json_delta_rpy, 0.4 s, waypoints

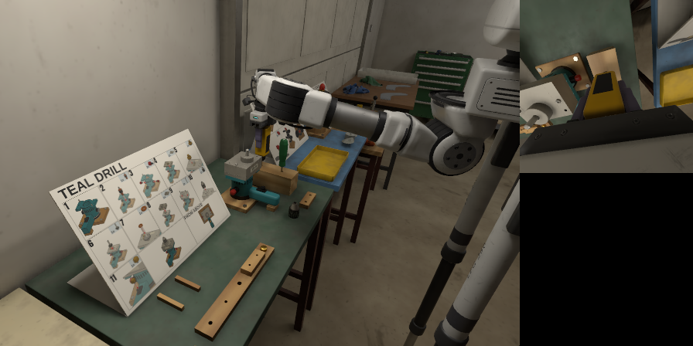R 787 -173 164, -2 0 -100, 0 -100 0, 42. Base. Camera 302 756 593, 41 -78 -47, -87 -49 5

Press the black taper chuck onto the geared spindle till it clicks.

{"arm": {"position": {"x": 0.1, "y": 0.0, "z": -1.4}, "rotation": {"roll": 0.0, "pitch": 0.1, "yaw": 0.0}, "grip": 0.58}, "base": {"forward": -0.1, "left": 0.1, "turn_left": 0.0}}
